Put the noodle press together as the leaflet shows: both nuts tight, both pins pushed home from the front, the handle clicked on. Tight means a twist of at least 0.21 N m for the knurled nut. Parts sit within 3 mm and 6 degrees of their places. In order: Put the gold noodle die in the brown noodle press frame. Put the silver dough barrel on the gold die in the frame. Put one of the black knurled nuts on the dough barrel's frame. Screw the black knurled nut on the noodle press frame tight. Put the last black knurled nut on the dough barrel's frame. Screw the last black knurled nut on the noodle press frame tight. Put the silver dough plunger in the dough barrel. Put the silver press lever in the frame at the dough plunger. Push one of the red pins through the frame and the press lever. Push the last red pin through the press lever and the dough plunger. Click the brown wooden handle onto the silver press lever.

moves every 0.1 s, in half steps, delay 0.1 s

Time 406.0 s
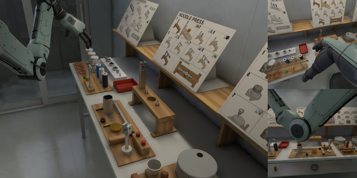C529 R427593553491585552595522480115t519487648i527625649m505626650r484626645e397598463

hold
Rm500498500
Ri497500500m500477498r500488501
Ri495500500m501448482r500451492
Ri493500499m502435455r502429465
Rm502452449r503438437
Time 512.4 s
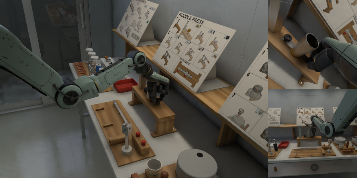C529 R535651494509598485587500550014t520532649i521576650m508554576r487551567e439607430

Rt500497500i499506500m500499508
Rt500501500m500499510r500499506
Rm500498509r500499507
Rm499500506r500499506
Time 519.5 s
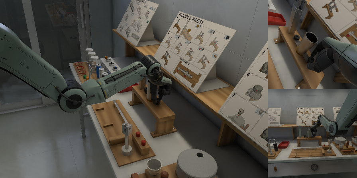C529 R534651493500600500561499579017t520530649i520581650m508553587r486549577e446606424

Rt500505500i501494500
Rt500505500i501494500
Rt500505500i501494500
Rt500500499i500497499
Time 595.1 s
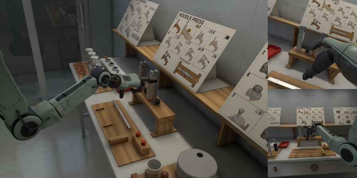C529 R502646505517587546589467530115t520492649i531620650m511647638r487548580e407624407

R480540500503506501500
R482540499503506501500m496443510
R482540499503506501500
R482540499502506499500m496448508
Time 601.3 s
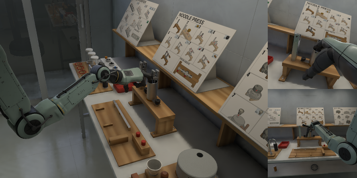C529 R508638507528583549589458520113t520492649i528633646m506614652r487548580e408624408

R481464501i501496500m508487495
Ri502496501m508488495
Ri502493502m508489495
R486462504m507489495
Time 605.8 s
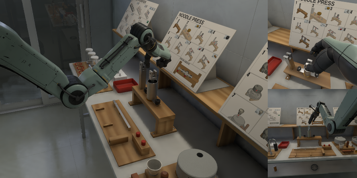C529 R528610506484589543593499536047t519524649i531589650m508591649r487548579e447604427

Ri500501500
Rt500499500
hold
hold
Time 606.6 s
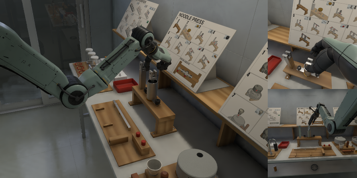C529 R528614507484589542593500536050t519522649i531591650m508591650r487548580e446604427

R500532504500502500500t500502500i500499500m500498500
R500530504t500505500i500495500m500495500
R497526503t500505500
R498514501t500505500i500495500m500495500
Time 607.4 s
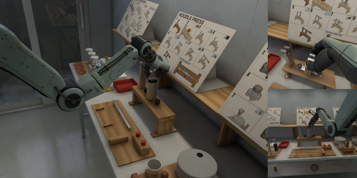C529 R528623508484589543594500535035t520529649i531583650m508582650r487548580e443607426

Rt500505500i500496500m500495500
Rt499500500i500496500m501500500
Rt500501500i501500500m500499500
Rt501512497i499496499m500494498r500500499
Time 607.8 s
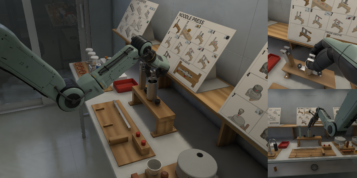C529 R528623508484589543594500535030t520530649i531579650m508580650r487548580e443607426

Rt502524493i499491497m499488495r500500496
Rt503532489i498486495m499484493
Rt503530490i498486496r500500496
R500498500i498486496r500500497
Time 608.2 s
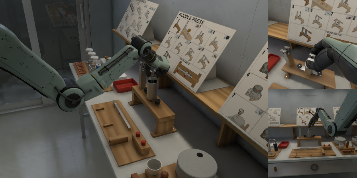C529 R528623508484589543594500535026t520533648i531578649m508578650r487548576e443607426

R500494500500498500500r500500497
R502494499500494500500r500500497
R504496498500492500500r500501497
R504498498500494500500
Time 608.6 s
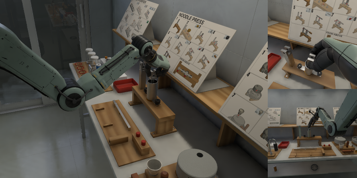C529 R528622508483589542593500537026t520533648i530579650m508578650r487548572e444606426

R502502499r500501497
R502504499
R500502500
Rr500501498
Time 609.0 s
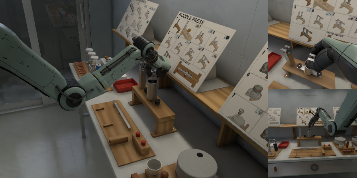C529 R528623508482589542592500539026t520533648i530579650m508578650r487550569e445606426

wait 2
Rt501515496i499493498m500492497
Rt499500500i500499500m500499500r500499501
Rt500499500i500501500m500501500
hold
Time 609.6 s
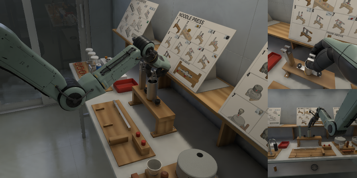C529 R528623508482589542592500539028t520531649i530579650m508579650r487550568e445606426

Rt501500500i500501500m500501500
Ri500501500m500501500
Rt500496500i500505500m500505500r500500501
Rt500491500i500509500m500509500r500499505
Rt499491500i500509500r500499507
Rt500495500i500505500m500505500r500499507
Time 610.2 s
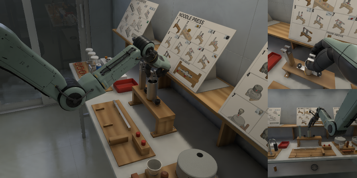C529 R528623508482589542592500539038t520527649i531585650m508584650r487549570e445606426

Rr500500506
Rr500500504
Rr500500503
hold
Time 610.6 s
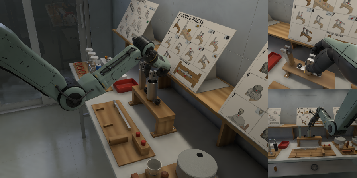C529 R528623508482589542592500539048t520522649i531590650m508589650r487548578e445606426

hold
R502474495
R502448490
R496426486
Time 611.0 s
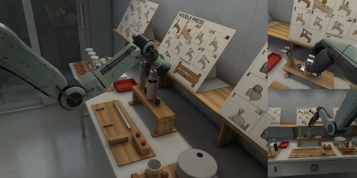C529 R529619507483589542592500539048t520522649i531590650m508589650r487548580e445605426

R483424481498500501500
R456464477
R426514475497500499500t500502500i500499500m500498500
R415548479496500500500t500506500i500495500m500495500
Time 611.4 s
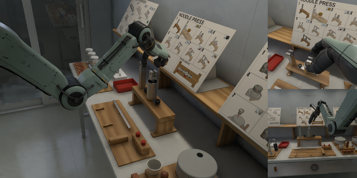C529 R522609503483590541592499539048t520522649i531590650m508589650r487548580e446605426

R419564484i500492500m500495500
R427574487496500502500t499505500i500495500m500495500
R434580489t499504500i500495500m500495500
R440584493497500499500t500504500i500497500m500495500
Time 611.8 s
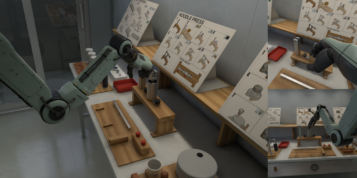C529 R505623499484591539593500538036t520528649i531583650m508584650r487548580e430616419

R446586495497500499500t500503499i500498500m500498499
R452590499497500499500t501513497i499494499m500494498r500500498
R460594502497500499500t500501500i500501500m500499500r500500501
R468596507t500507498i500496499m500496499r500500499
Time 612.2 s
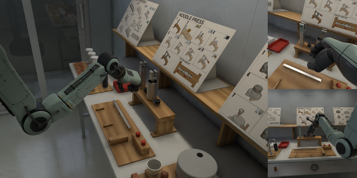C529 R494642498485592537593500538023t520536647i530578649m508578649r487548579e416622411

R473596509498502501500t499495501i501502500m500502501r500500501
R481594512497502499500
R488590514i500502501m500503501
R492572512497500499500t500498501
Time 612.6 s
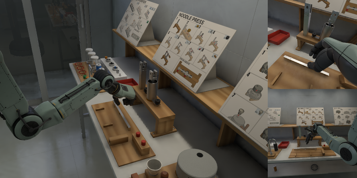C529 R489663501486592536593500537026t519534648i531579649m508579650r487548579e408624407

R497550508
R500524504
hold
hold
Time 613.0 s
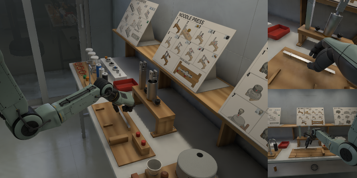C529 R488673502486593535593500537028t519533649i531580650m508580650r487548580e408624407

hold
hold
R501500502
hold
R501500502
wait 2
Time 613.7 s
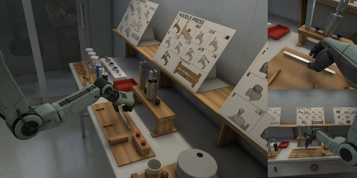C529 R488673503486593535593500537028t519533649i531580650m508580650r487548580e408624407

R499516503
R498534505t500502500i500498500m500498500
R498540505500502500500t500506500i500495500m500495500
R497534503i500494500
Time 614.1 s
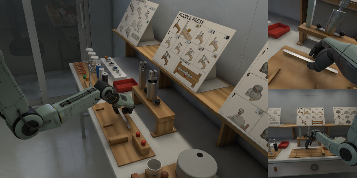C529 R488678503486593535593500537026t519534649i531579650m508579650r487548580e408624408

R498520501t500505500i500494500m500495500
Rt500505500i500494500m500495500
R500500500t500504500i500494500m500495500
Rt500504500i500494500m500495500
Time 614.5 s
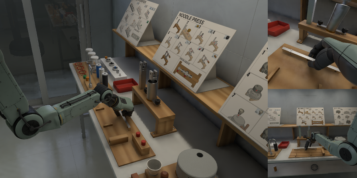C529 R488681504486593535593500536012t519540649i531571650m508572650r487548580e408624408

Rt500505500i500498500m500495500
Rt500504499i500497499m500498499
Rt501513495i499493497m499495497r500500498
Rt502521492i498489496m499492495r500500496
Rt503523491i497488495m499490495
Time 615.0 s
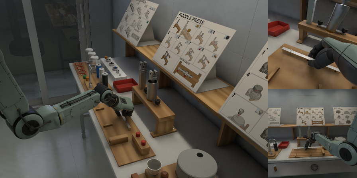C529 R488681504486593535593500536008t519542649i531569650m508570650r487548579e408624408

Ri497487495r500500496
R500496500r500500497
R498476501500504500500r500500497
R495458504500508500500r500501497
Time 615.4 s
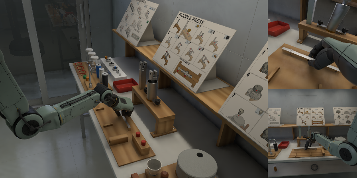C529 R487681504486593535593500536006t519543648i530568650m508569649r487548574e408624408

R485468511500518500500
R476486515500530500500r500501497
R475496517499536498500
R475498517500536500500t503522492r500501497
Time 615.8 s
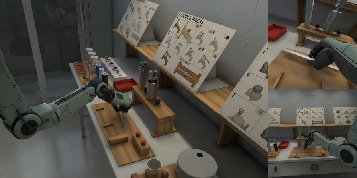C529 R485675506491593536597500523006t519543648i531568650m508569649r487549571e406624408

R473498518500536500500
R473498518500536500500
R475498517500536500500r500502499
R475498517500536500500
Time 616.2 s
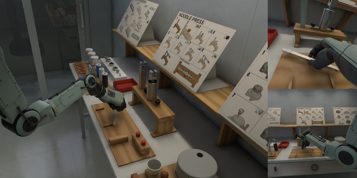C529 R479675510502593537600500495006t519543648i531568650m508569649r487550568e404624411

R475500517501536502500
R477500518501532502500
R482508514498524501500
R488516507498514501500
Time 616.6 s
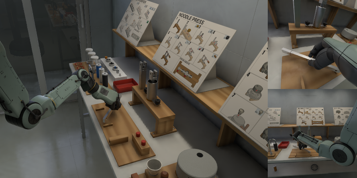C529 R474675513512592536595500468006t519543648i531568650m508569649r487552567e404622419

R494512502500506500500
hold
hold
hold
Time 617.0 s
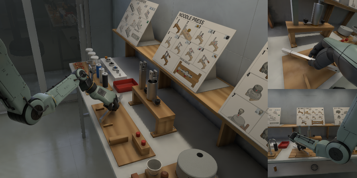C529 R473678514515593535592499462006t519543648i531568650m508569649r487552567e404621422

hold
hold
R499502498
hold
hold
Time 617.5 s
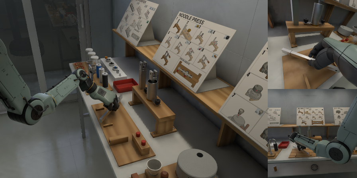C529 R473678514515593535592500462006t519543648i531568650m508569649r487552567e404621422

hold
R500504500
R500510500
R500512500
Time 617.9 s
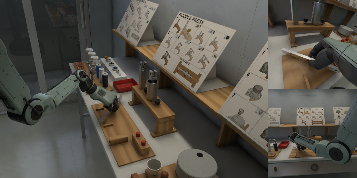C529 R473679514515593535592500462006t519543648i531568650m508569649r487552567e404621422

R500512500t502517494i498491497m500492497
R500508500t501506498i500497499m500497499
Rt500499500i500501500m500501500
hold
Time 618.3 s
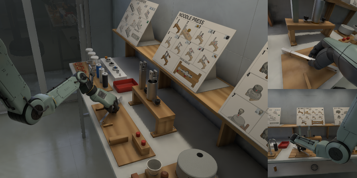C529 R473681514515593535592500462008t519542648i531569650m508570650r487552567e404621422

Ri500501500
Rt500500499i500501500m500501500
Rt500498500i500503500m500503500
Rt501493500i500507500m500508500r500498503
Rt501490500i500509500m500508500r500497507
Rt501493500r500497508
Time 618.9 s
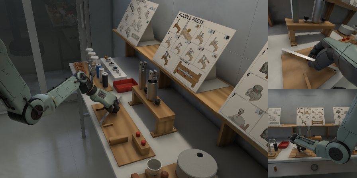C529 R473681514515593535592500462015t519539648i531573650m508574650r487552568e404621422

Rt500497500r500498508
Rr500499505
Rr500500504
hold
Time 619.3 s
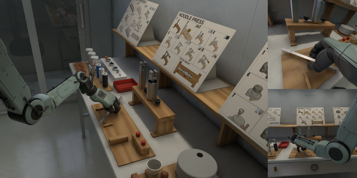C529 R473681514515593535592500462028t519532648i531580650m508580650r487548578e404621422

hold
R498484496
R496468491
R491462480500498500500
